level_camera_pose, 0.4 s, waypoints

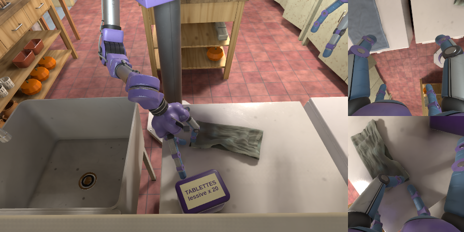R 23 615 390, 47 88 -8, -88 47 5, 18, tips 0 -19 179, 146 0 158, 0 19 179, -144 0 159. L 556 355 604, 14 99 -3, -82 10 -56, 195, tips 0 110 179, 110 0 179, 0 -110 179, -110 0 179. Camera 643, -3 77 64, 100 4 0
R506654347547588492412547505018t500500500i500500500m500500500r500500500 L639589401514599497418510444195t500500500i500500500m500500500r500500500

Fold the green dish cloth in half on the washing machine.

R501654345547588492412547506019r497500498
